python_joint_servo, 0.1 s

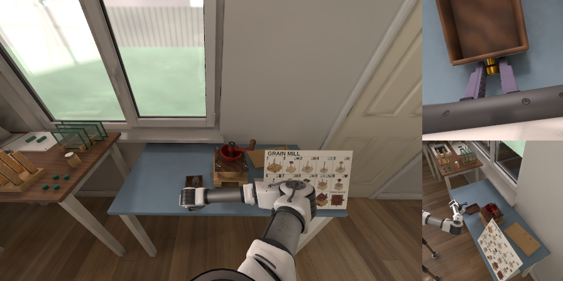R joints 37 82 -117 125 -142 70 88, 654 182 17, 44 12 -89, 25 -97 0, 21. Torso joints 680. Base. Camera 256 16 726, 79 15 -60, 18 -98 0
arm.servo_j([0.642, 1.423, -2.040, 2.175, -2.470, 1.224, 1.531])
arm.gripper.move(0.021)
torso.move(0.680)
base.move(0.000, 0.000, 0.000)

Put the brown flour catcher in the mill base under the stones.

arm.servo_j([0.645, 1.435, -2.023, 2.187, -2.453, 1.232, 1.527])
arm.gripper.move(0.000)
